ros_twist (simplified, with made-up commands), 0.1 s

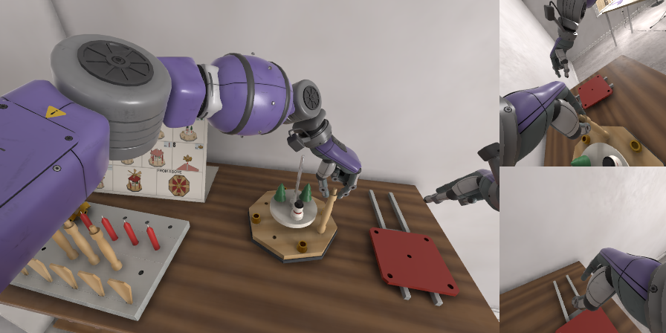R 598 -339 973, 44 39 -81, 66 -75 0, 22, tips 15 21 125, 15 73 126, 6 43 74, -10 40 66. L 570 -112 970, 0 0 -100, -1 100 0, 5, tips 15 -34 124, 15 -63 125, 7 -45 62, -10 -42 56. Base. Head 9 36. Camera 178 13 1314, 80 12 -59, 15 -99 0

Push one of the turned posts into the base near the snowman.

right_twist: {linear: {x: 0.000, y: 0.000, z: 0.000}, angular: {x: 0.00, y: 0.00, z: 0.00}}
right_gripper: {position: 0.022}
right_thumb: {thumb_x: 0.000, thumb_y: 0.000, thumb_z: 0.000}
right_index: {index_x: 0.000, index_y: 0.000, index_z: 0.000}
right_middle: {middle_x: 0.000, middle_y: 0.000, middle_z: 0.000}
right_ring: {ring_x: 0.000, ring_y: 0.000, ring_z: 0.000}
left_twist: {linear: {x: 0.002, y: 0.011, z: -0.023}, angular: {x: -0.07, y: 0.03, z: 0.00}}
left_gripper: {position: 0.000}
left_thumb: {thumb_x: 0.000, thumb_y: 0.000, thumb_z: 0.000}
left_index: {index_x: 0.000, index_y: 0.000, index_z: 0.000}
left_middle: {middle_x: 0.000, middle_y: 0.000, middle_z: 0.000}
left_ring: {ring_x: 0.000, ring_y: 0.000, ring_z: 0.000}
cmd_vel: {linear: {x: 0.000, y: 0.000}, angular: {z: 0.00}}
head: {pan: 0.00, tilt: 0.00}
